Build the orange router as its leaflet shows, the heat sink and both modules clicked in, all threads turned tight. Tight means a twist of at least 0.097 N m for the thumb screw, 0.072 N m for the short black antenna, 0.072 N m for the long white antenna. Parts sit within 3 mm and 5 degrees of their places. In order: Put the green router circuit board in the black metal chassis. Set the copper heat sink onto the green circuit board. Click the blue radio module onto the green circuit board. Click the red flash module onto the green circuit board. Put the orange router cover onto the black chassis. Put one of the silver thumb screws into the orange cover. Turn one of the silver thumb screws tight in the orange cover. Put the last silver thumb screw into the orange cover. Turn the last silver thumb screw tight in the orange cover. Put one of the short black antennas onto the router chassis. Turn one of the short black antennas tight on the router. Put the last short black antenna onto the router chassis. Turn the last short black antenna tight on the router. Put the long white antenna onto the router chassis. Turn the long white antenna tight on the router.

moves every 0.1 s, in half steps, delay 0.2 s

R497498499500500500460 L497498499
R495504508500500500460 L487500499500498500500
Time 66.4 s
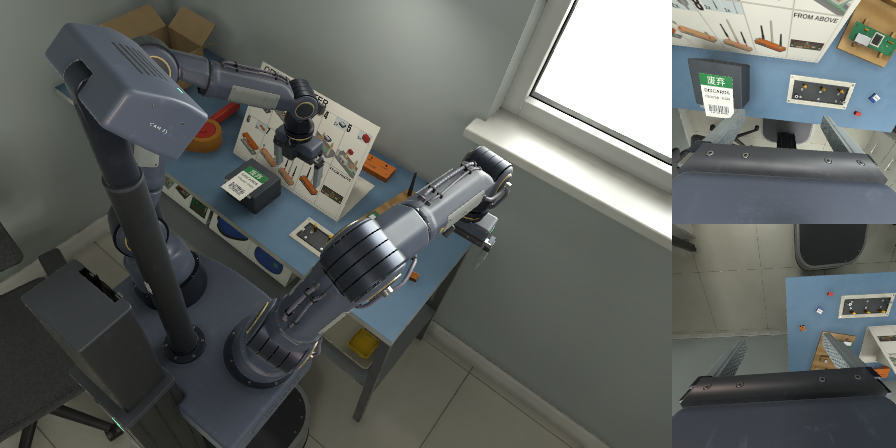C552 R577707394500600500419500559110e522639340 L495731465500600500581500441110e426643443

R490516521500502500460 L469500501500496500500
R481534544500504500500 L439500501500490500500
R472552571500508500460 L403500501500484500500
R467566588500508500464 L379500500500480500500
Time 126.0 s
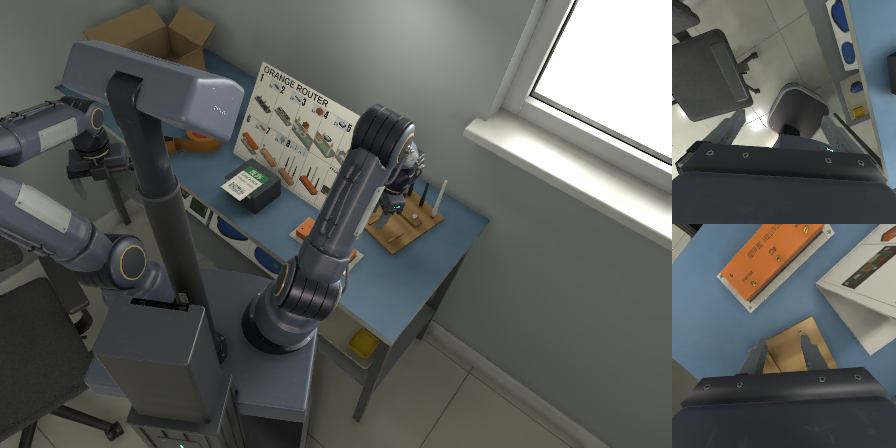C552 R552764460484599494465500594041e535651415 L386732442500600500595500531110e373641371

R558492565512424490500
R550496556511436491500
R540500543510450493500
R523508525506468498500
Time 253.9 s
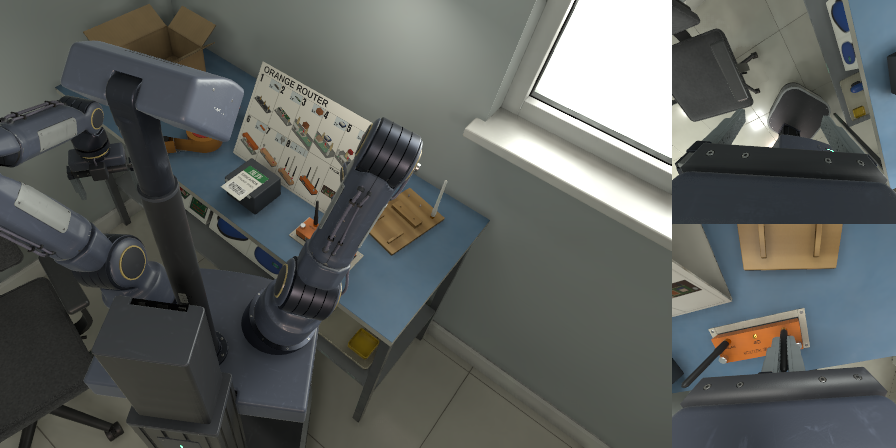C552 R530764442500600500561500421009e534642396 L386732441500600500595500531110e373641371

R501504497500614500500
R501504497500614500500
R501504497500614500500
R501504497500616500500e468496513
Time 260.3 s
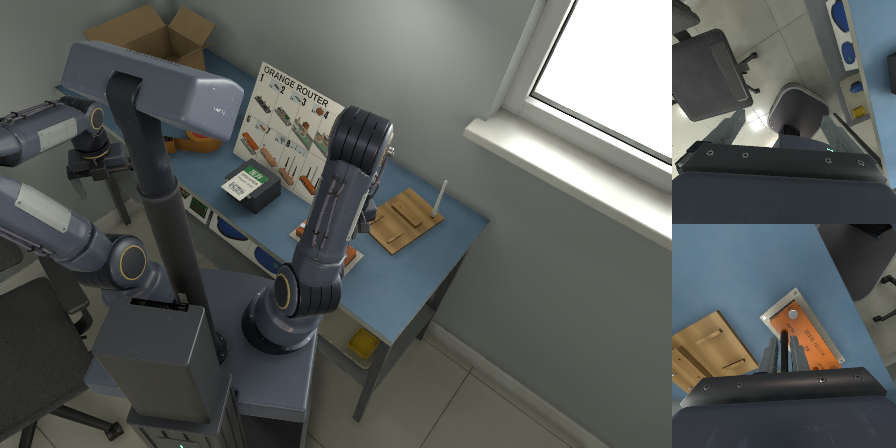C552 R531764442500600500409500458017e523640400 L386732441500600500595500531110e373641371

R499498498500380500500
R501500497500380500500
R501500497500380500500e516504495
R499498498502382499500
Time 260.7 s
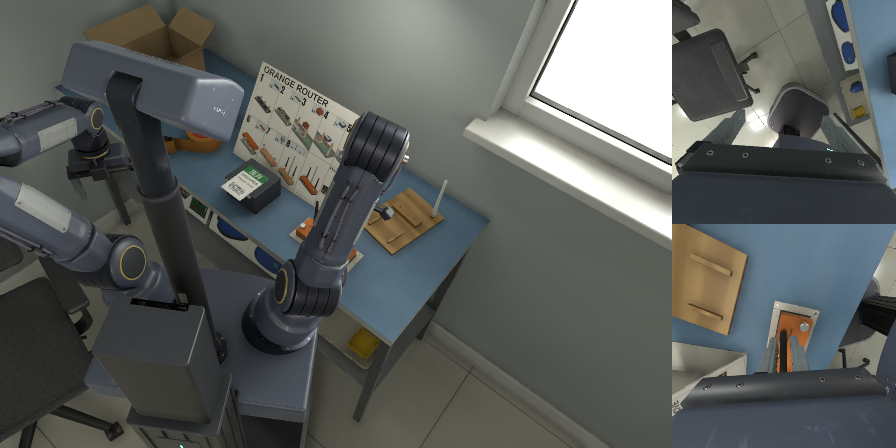C552 R531764442500600500475500403017e529641398 L386732441500600500595500531110e373641371

R499498498502384499500
R501498497500382500500
R502498499500390500490
R500498500500432500500
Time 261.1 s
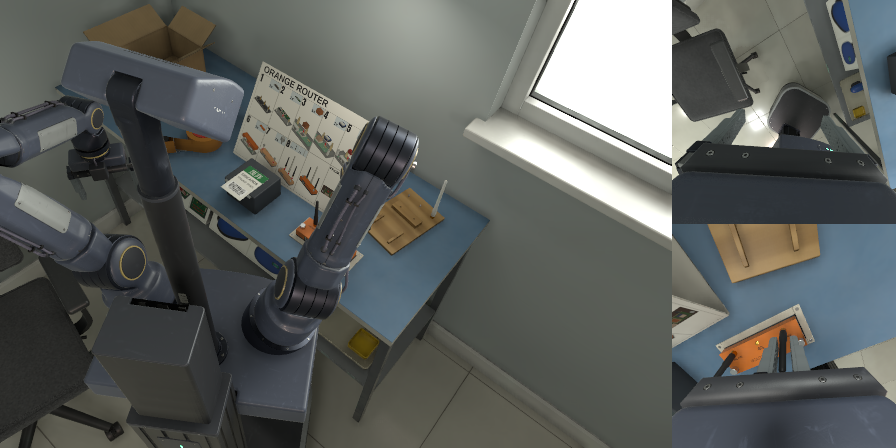C552 R531764442500600500560500420017e533642396 L386732441500600500595500531110e373641371

R499500498500476500500
hold
hold
hold
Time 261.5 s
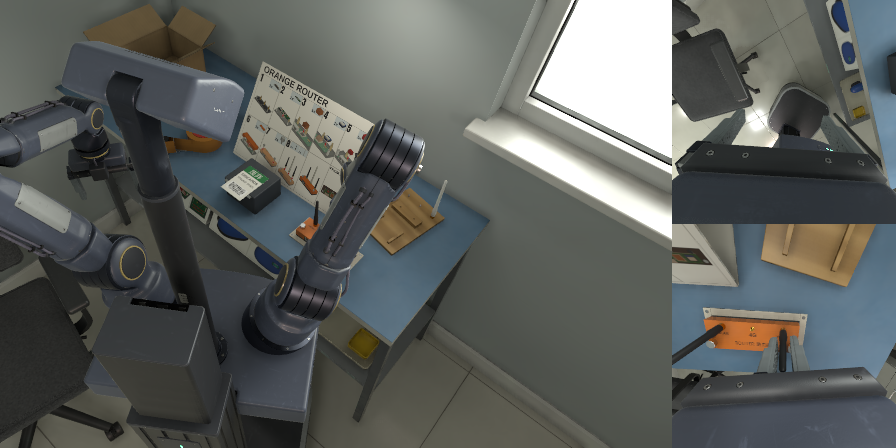C552 R531764442500600500587500451013e535642395 L386732442500600500595500531110e373641371

R500498500500508500500
R500500500500550500497
R499500498500594500500
R501502497500614500500
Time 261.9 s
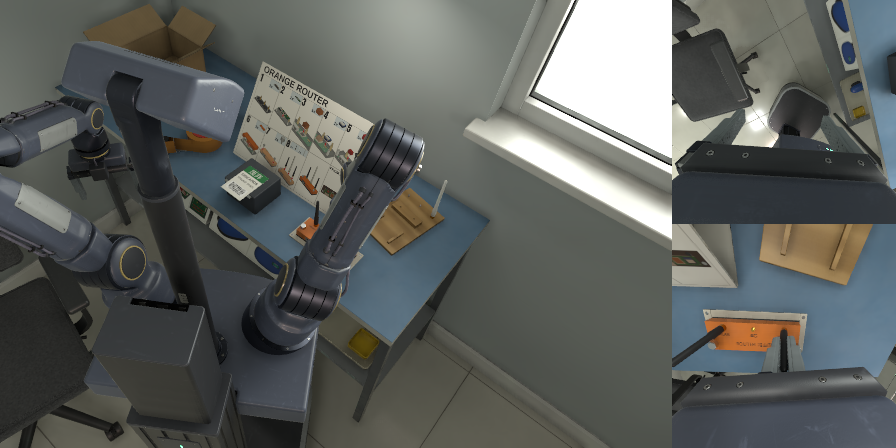C552 R531764442500600500583500445009e535642396 L386732441500600500595500531110e373641371

R501502497500618500500e476494511
R501504497500620500500
R501504497500620500500
R501504497500620500500
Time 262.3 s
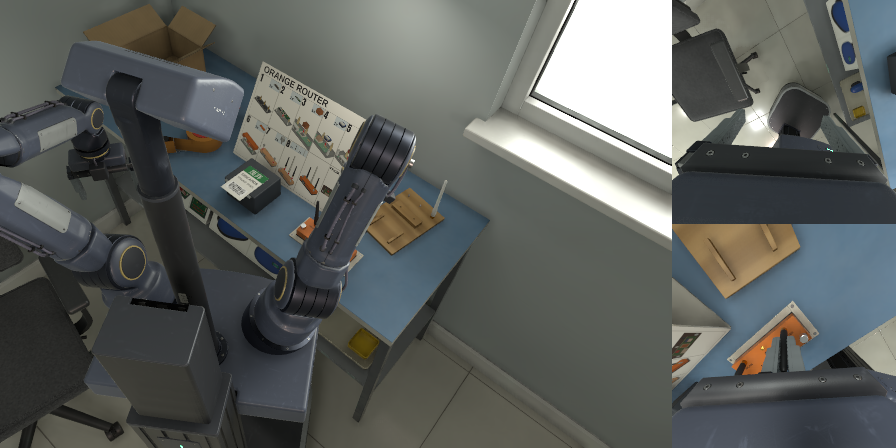C552 R531764442500600500515500401009e532641397 L386732441500600500595500531110e373641371

R501504497500622500500
R500504496500620500500
R500504496500618500500e467496514
R500504496500618500500
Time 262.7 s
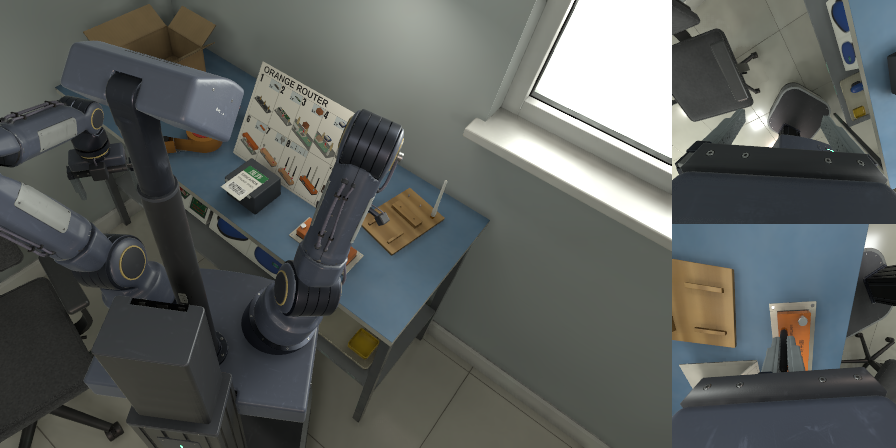C552 R531764442500600500433500426009e527640399 L386733441500600500595500531110e373641371

R500504496500620500500
R500504496500620500500
R500504496500618500500e454500520
R500504496500620500500
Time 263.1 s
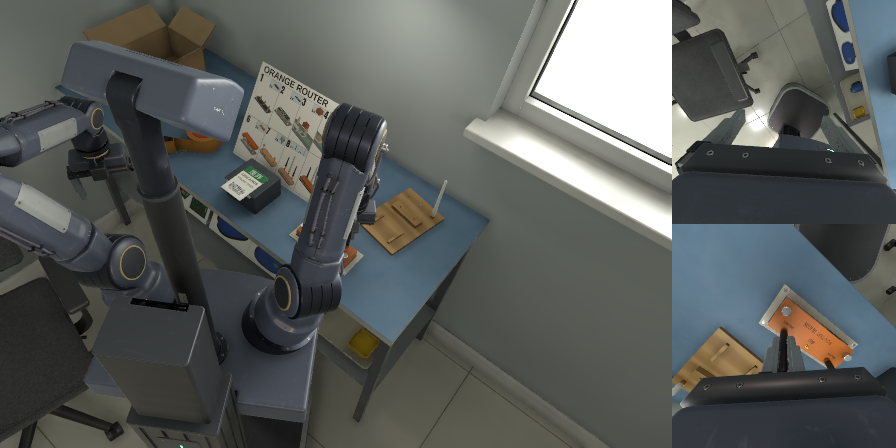C552 R531764442500600500400500505009e520640401 L386732442500600500595500531110e373641371

R500504496500620500500
R500504496500620500500
R498504497500622500500
R498504497500620500500
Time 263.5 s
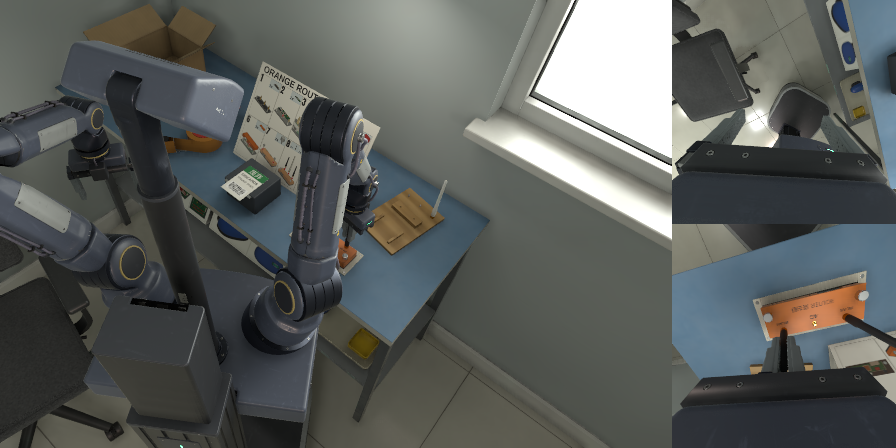C552 R531764442500600500440500580009e511640405 L386732441500600500595500531110e373641371

R498504497500618500500e437518528
R500504496500618500500
R501502497500620500500
R501502497500618500500
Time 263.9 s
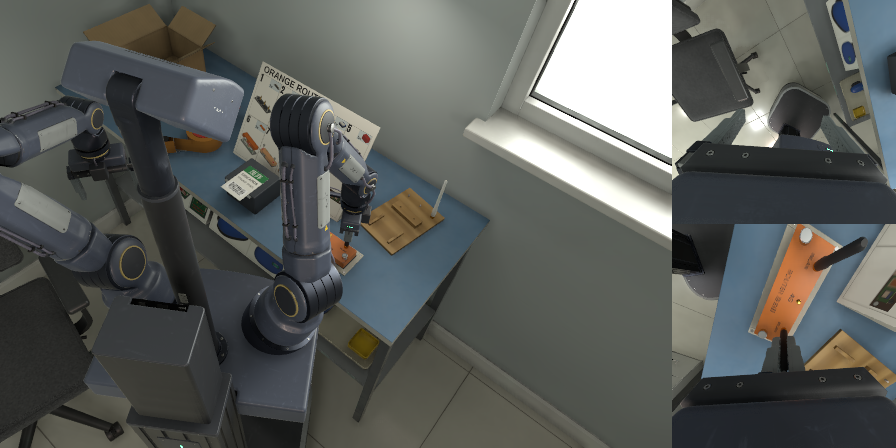C552 R531764442500600500526500597009e499642409 L386733441500600500595500531110e373641371

R501502497500620500500
R501502497500618500500
R501502497500620500500
R502502499500620500500
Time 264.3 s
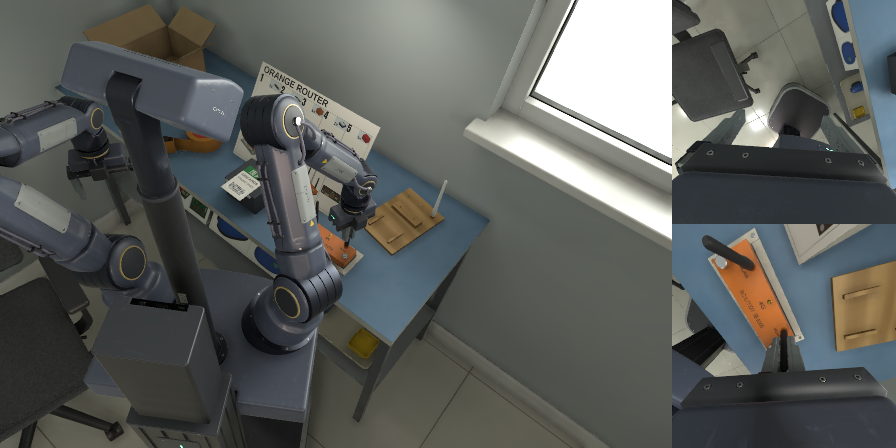C552 R531764442500600500591500542009e486647416 L386732442500600500595500531110e373641371

R502502499500618500500
R502502499499618498500
R501502497499612498508e450554530
R501502497500568500500
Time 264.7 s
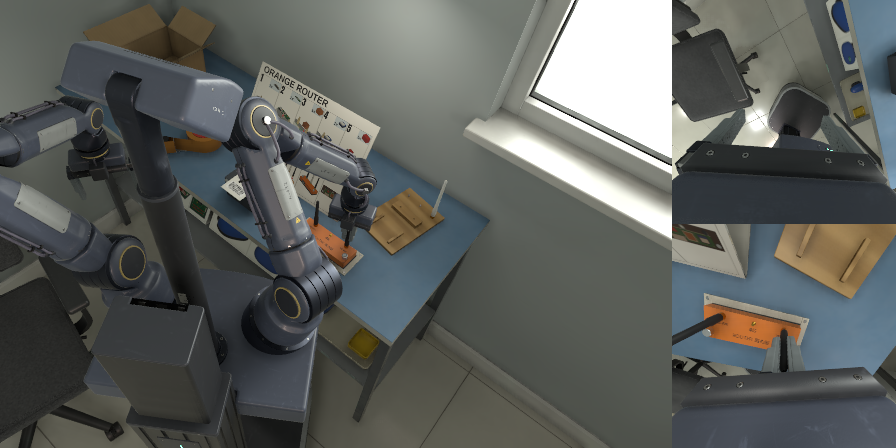C552 R531764442500600501590501456009e474656422 L386732442500600500595500531110e373641371

R501502497500526500500
hold
hold
hold
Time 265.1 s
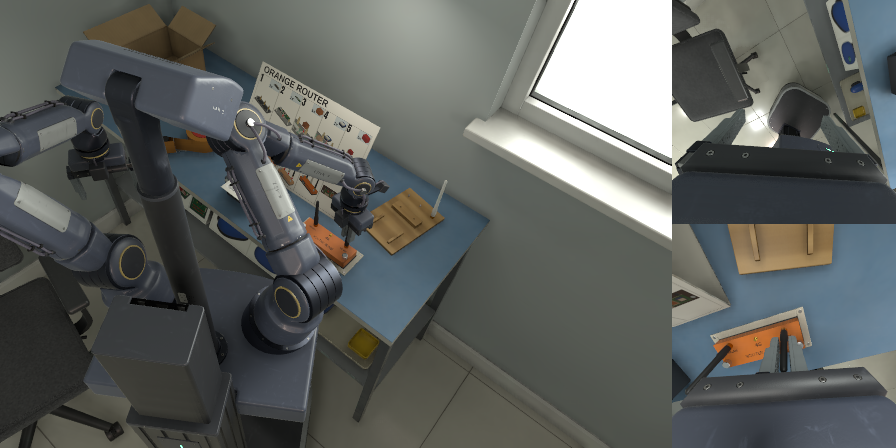C552 R530764442500600500563500423017e467663426 L386733442500600500595500531110e373641371

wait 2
R502500499500450500500
R502500499500402500500
R501498497500380500500
R502498496500382500500
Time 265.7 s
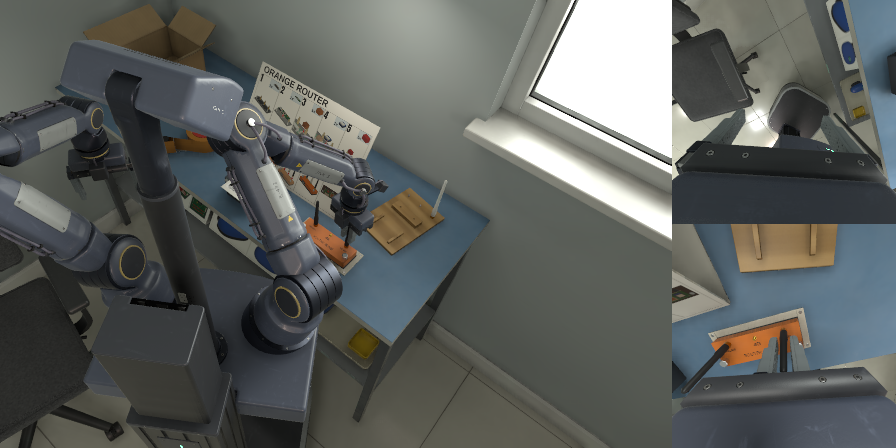C552 R531765442500600500573500432017e468662425 L386733442500600500595500531110e373641371

R501498497500382500500e549460473
R502498499500382500500
R501498497500380500500
R501498497500384500500
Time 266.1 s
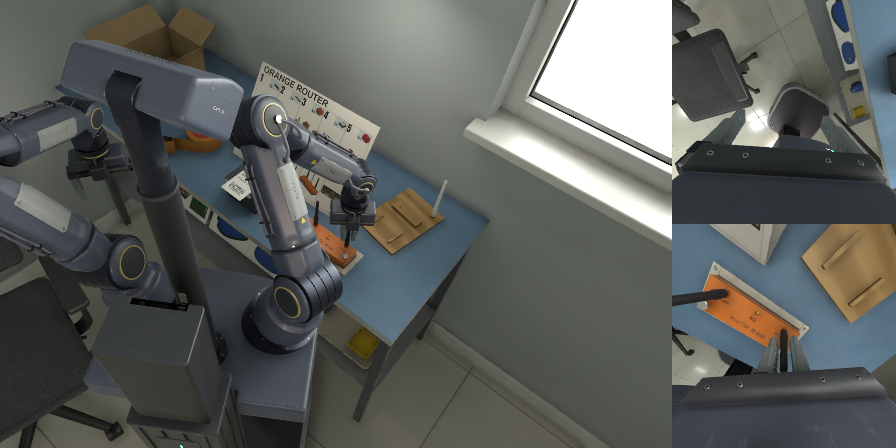C552 R531765442500600500599500513017e479652419 L386733442500600500595500531110e373641371

R499500498500380500500
R502500499500382500500
R502498499500382500500
R502498499500382500500
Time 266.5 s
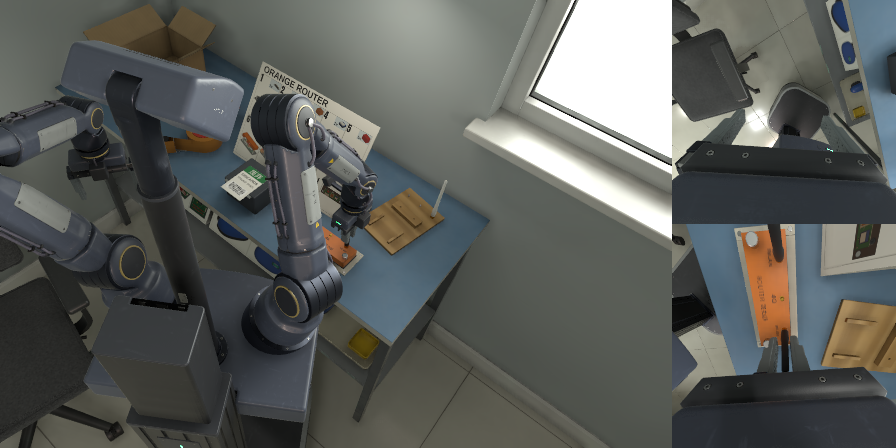C552 R531765442500600500552500585017e492644413 L386732442500600500595500531110e373641371

R499498498500380500500
R499498498500380500500
R501498497500382500500
R501500497500382500500
